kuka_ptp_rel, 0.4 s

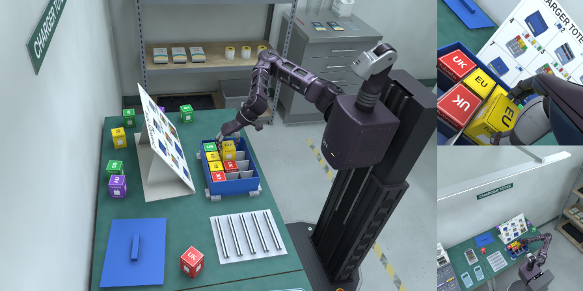R joints 104 61 -112 133 50 -69 81, 449 -178 129, 1 -1 -100, 100 1 1, 46, tips 13 10 105, 20 68 105, 5 68 105, -8 35 47, -18 35 43. Torso joints 616. Base. Camera 737 810 998, -19 -74 -65, -98 20 6

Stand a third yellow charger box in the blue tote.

PTP_REL {A1 -3.08, A2 -0.21, A3 -0.78, A4 -0.58, A5 -3.80, A6 1.12, A7 1.32}
GRIP(31.1)
